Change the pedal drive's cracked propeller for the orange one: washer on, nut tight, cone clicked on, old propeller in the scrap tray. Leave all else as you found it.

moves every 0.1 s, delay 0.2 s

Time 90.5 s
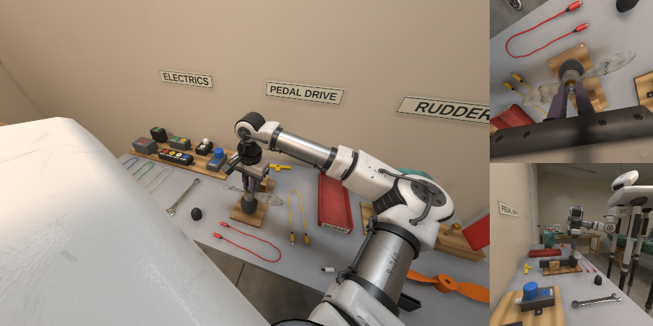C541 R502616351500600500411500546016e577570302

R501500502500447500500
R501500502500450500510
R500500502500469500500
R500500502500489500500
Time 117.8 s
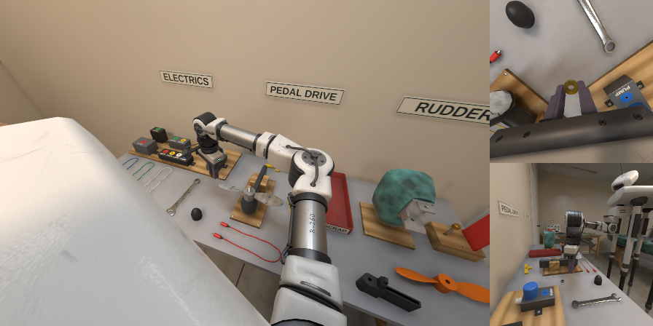C541 R465632383500600500434500575023e538573327

R497532502500503500500
R499523501
R500515500501502500515
R501508500
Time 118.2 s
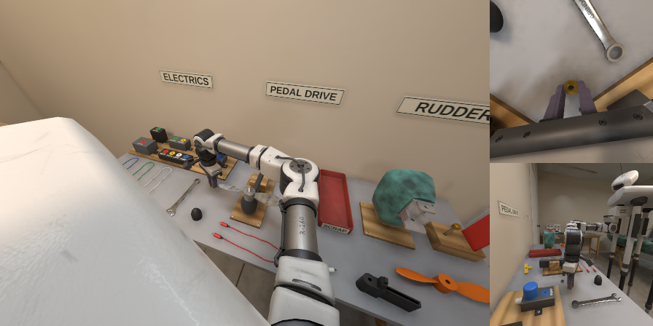C541 R463648385500600500437500577023e533582328

hold
hold
hold
hold
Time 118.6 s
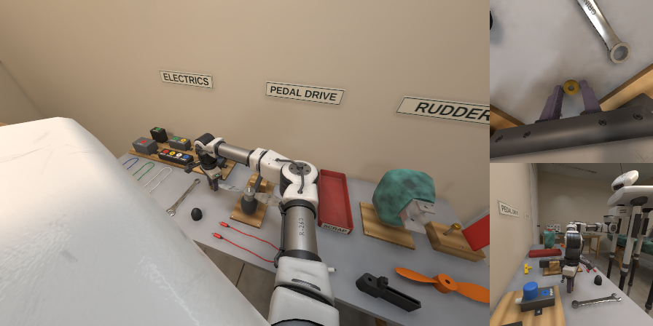C541 R463651385500600500438500578038e533583328

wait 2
R500495500
R500489500500501500524e502499499
R500477500500507500500
R501465499500512500500
